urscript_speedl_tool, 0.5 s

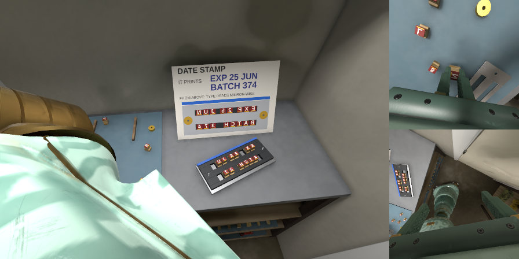R 453 135 25, 1 100 1, 69 0 -72, 110. L -413 596 358, -1 100 0, -91 -1 -42, 15. Base. Head 46 51. Camera 669, 0 77 63, 100 0 0

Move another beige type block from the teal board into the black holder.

speedl(in_tool([0.000, 0.000, 0.000, 0.00, 0.00, 0.00]), a=5) # right
rq_move(0) # right
speedl(in_tool([0.116, -0.252, -0.017, 0.00, 0.00, 0.87]), a=5) # left
rq_move(255) # left
set_base([0.000, 0.000, 0.000])
set_head([0.00, 0.00])
